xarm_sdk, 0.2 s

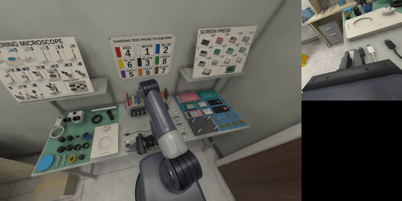R 260 241 15, 1 91 -42, 100 -1 0, 15. Base. Head -12 48. Camera 18 138 762, 65 -14 -74, -21 -98 0
arm.set_servo_cartesian([260.4, 240.7, 15.1, 179.4, -65.2, 89.8])
arm.set_gripper_position(116)
base.move(0.0, 0.0, 0.0)
head.move(-12.0, 48.1)

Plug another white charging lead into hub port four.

arm.set_servo_cartesian([261.7, 229.9, 38.6, 178.9, -61.4, 89.7])
arm.set_gripper_position(3)
base.move(0.1, -0.1, 0.0)
head.move(-12.1, 48.1)
